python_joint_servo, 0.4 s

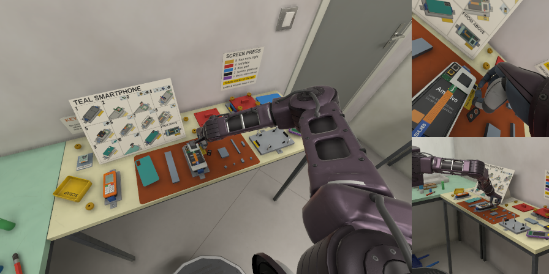R joints 85 42 -120 94 40 -43 85, 557 -169 20, -2 2 -100, 100 0 -2, 3, tips 15 27 90, 15 47 93, 5 38 53, -9 36 47, -18 35 43. Torso joints 617. Base. Head -20 49. Camera 125 -30 585, 62 -23 -75, -34 -94 0
arm.servo_j([1.492, 0.726, -2.095, 1.643, 0.693, -0.751, 1.475])
arm.gripper.move(0.003)
arm.move_thumb(0.015, 0.027, 0.090)
arm.move_index(0.015, 0.047, 0.093)
arm.move_middle(0.005, 0.038, 0.053)
arm.move_ring(-0.009, 0.036, 0.047)
arm.move_little(-0.018, 0.035, 0.043)
torso.move(0.617)
base.move(0.000, 0.000, 0.000)
head.move(-0.352, 0.849)

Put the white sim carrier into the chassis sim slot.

arm.servo_j([1.477, 0.723, -2.075, 1.661, 0.668, -0.810, 1.537])
arm.gripper.move(0.000)
arm.move_thumb(0.015, 0.032, 0.088)
arm.move_index(0.016, 0.043, 0.091)
arm.move_little(-0.018, 0.035, 0.042)
